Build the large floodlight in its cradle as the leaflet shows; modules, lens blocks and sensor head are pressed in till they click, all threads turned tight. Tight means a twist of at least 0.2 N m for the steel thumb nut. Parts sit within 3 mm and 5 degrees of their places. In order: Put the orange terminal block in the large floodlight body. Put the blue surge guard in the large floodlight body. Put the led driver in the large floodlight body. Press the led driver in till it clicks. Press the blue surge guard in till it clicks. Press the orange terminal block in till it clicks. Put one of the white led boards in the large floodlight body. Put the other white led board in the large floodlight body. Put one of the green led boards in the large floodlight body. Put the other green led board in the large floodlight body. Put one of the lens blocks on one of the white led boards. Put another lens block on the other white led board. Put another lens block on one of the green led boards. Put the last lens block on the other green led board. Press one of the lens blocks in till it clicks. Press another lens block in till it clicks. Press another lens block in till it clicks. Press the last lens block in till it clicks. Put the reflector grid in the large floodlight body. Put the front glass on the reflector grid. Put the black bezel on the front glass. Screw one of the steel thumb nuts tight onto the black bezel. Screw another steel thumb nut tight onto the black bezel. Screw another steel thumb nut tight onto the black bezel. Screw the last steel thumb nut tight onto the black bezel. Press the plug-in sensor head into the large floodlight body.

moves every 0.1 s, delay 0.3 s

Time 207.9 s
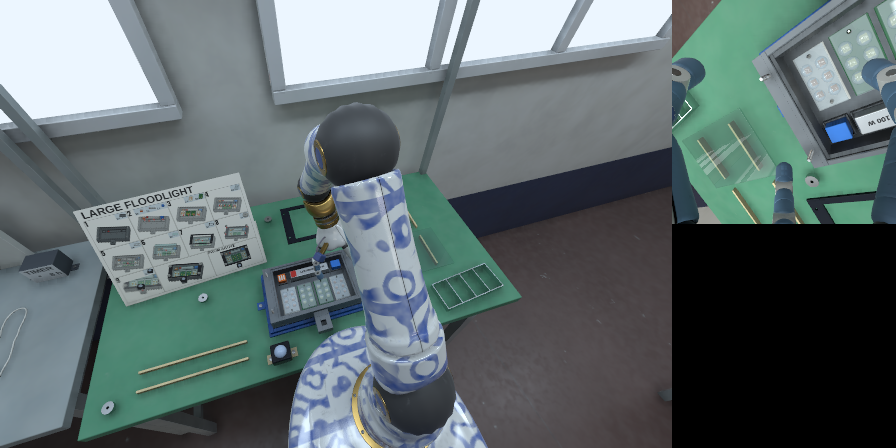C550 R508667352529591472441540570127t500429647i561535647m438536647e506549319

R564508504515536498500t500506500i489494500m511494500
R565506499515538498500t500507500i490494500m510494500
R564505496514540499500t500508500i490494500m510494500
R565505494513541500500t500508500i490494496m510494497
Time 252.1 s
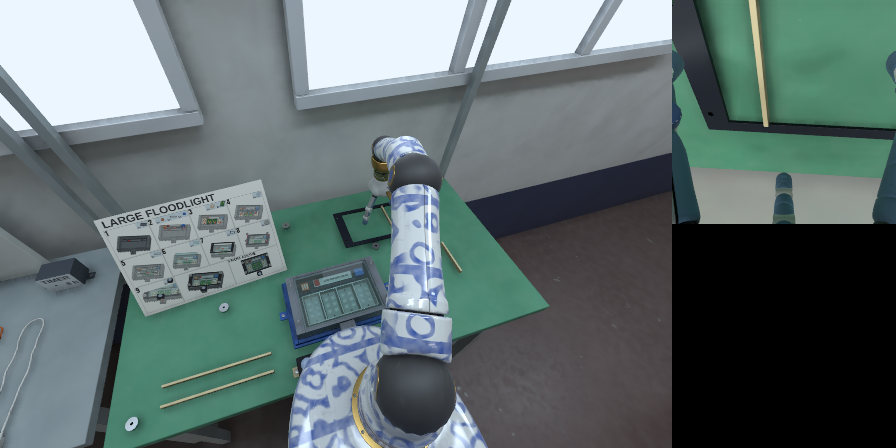C550 R539687424508600499406507533142t500415645i574543645m425543645e536589351

R494497499499534501500t500495499i495497502m506496502
R494498499499530501500t500495499i499500500m501499500
R494498498499525501500t500501501i498499501m502499501
R495498498499519500500t500508502i494497501m506497501
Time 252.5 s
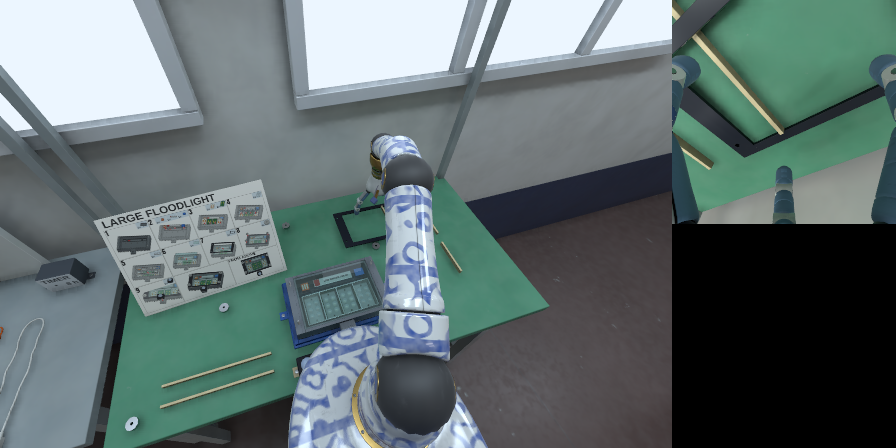C550 R536686423504600495438506579139t500423647i567538647m433539647e533590351

R494498498499513500500t500503501i501500500m500501500
R495499499500508500500t500504501i496498501m504498501
Rt500499499i504502499m496502499
hold
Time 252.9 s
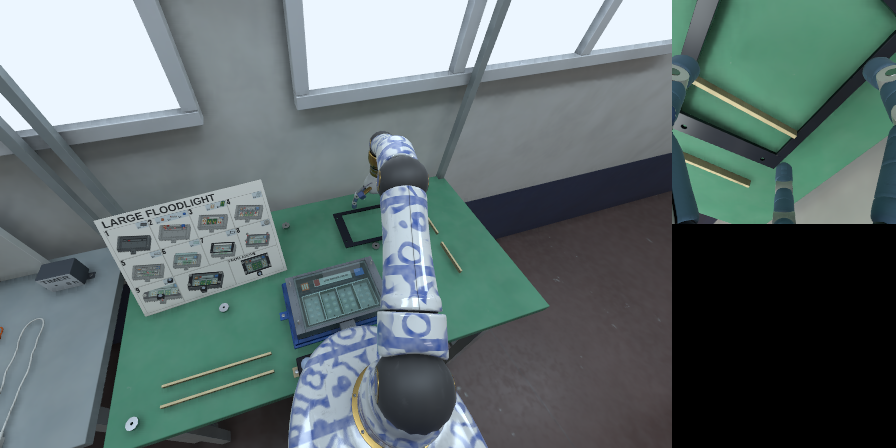C550 R533685422502600492469508595131t500424648i562536648m437536648e531591352

hold
Ri502501499
R501503499
R503510499
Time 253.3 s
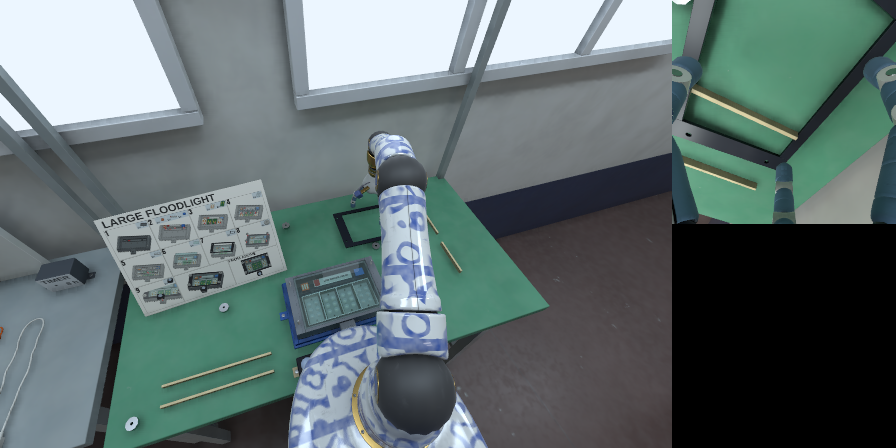C550 R533685422501600492474508596135t500424647i565537647m435538647e530590352

R504517499
R505523499503500500500
R505522500504500500500
R503516499
R500510500501500501500
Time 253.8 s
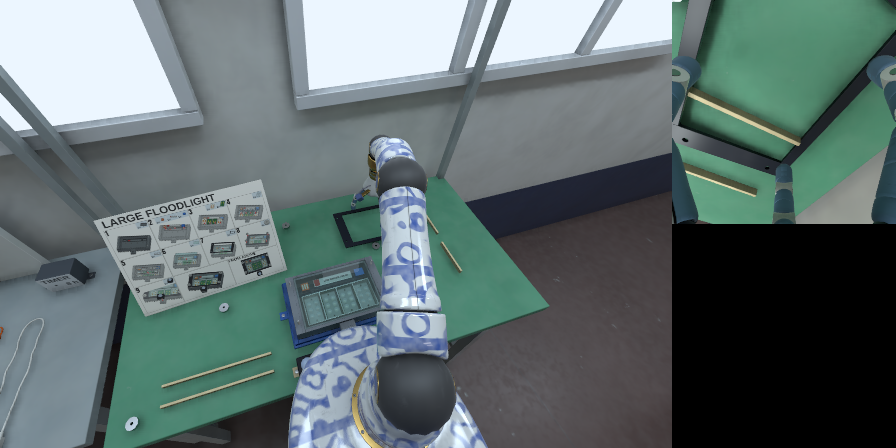C550 R533689422501600492474508596136t500424647i566538647m434538647e530593352

R499505500
hold
R500499500
hold
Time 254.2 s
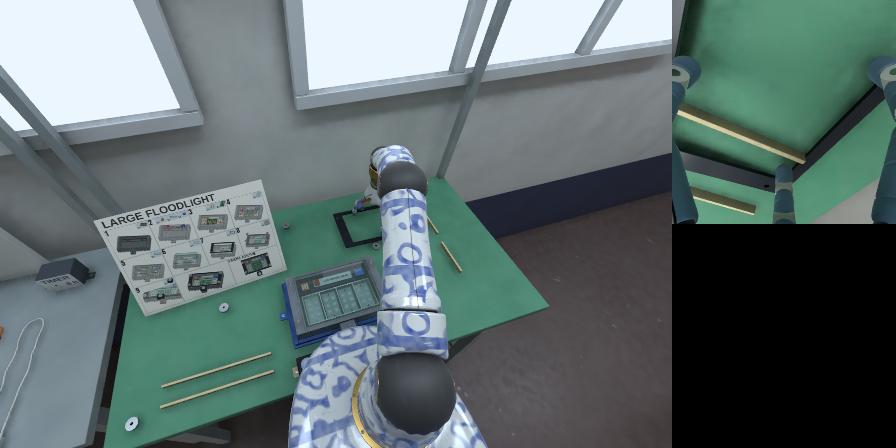C550 R535697422501600496474504596137t500424647i566538647m434538647e532595353

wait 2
R500501500
R500502500
R500502500
R500502500
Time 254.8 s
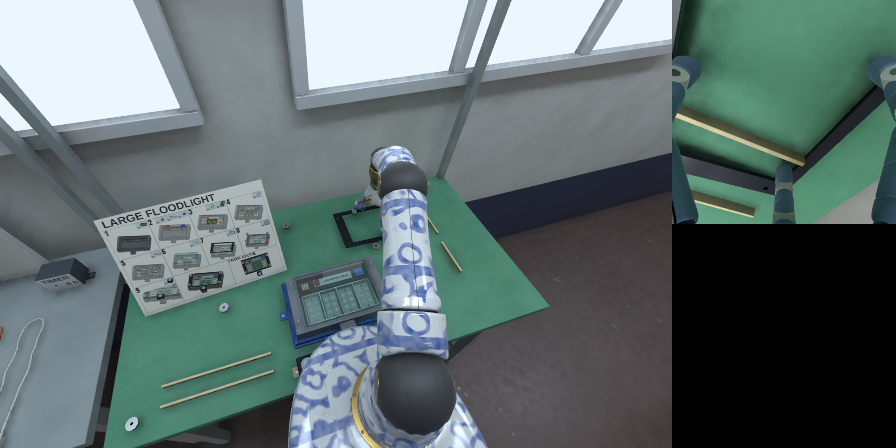C550 R535697422500600496474504596137t500424647i566538647m434538647e532595353

R501503500
R501503500
R500503499
R500504499
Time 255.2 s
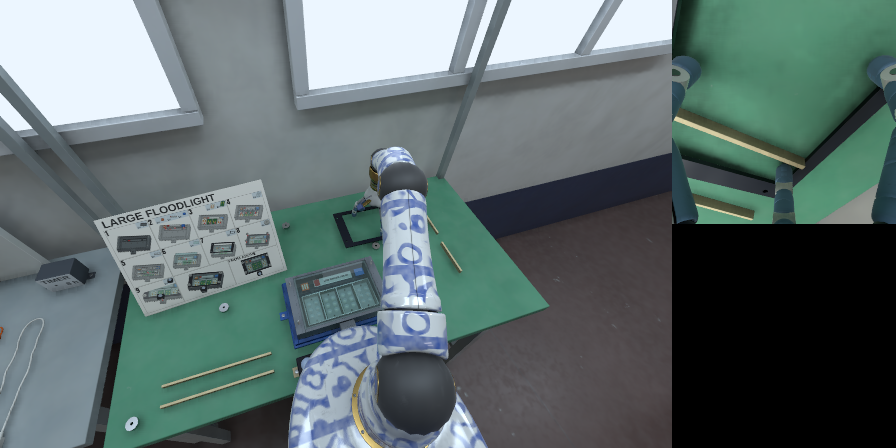C550 R535698422500600496474504596137t500424647i566538647m434538647e532595353

R500500500500500500500
hold
hold
hold
